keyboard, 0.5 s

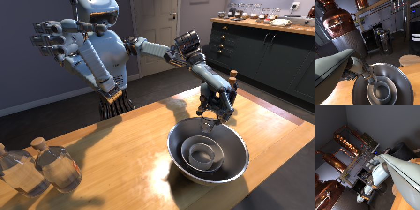R -169 56 352, 95 -5 -31, -31 -9 -95, 108, tips 16 23 126, 25 155 127, 7 155 127, -11 156 122, -28 156 103. L 146 296 327, -22 95 -23, -65 4 76, 21, tips 17 -56 128, 16 -119 128, 7 -69 76, -10 -65 58, -22 -63 51. Camera 526, -2 61 79, 100 4 0

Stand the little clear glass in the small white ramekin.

R> d1 L> d3 f23 s15 q2 x15
